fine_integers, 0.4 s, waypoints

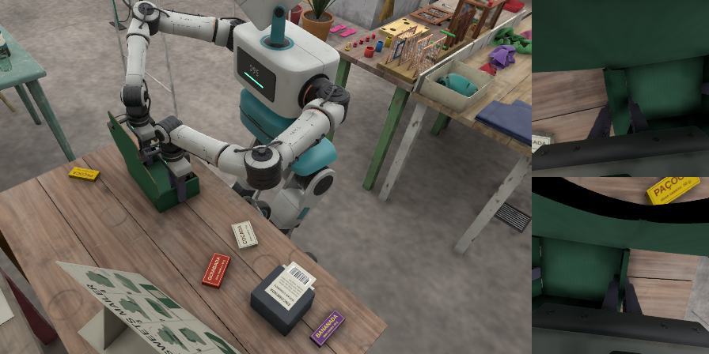R 477 -151 823, 1 0 -100, 6 -100 0, 9. L 459 52 828, 0 0 -100, 6 -100 0, 32. Base. Camera 735 824 1722, -44 -55 -71, -81 58 6
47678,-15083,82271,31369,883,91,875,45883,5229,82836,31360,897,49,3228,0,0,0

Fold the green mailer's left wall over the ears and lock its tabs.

47676,-15044,82071,31347,867,89,676,46231,5718,82636,31336,907,30,2226,0,-6,-4
